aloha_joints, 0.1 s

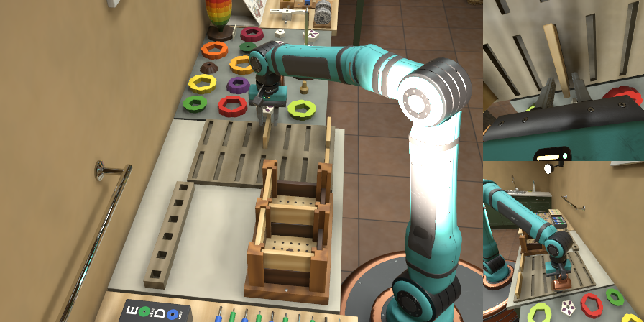R joints 66 5 106 0 69 48, 319 -573 851, 0 0 -100, 91 -40 1, 34. Camera 723 760 1928, -17 -73 -66, -96 27 -5
[1.149, 0.086, 1.847, 0.004, 1.201, 0.837, 0.31]

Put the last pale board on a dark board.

[1.148, 0.088, 1.843, 0.001, 1.210, 0.844, 0.00]
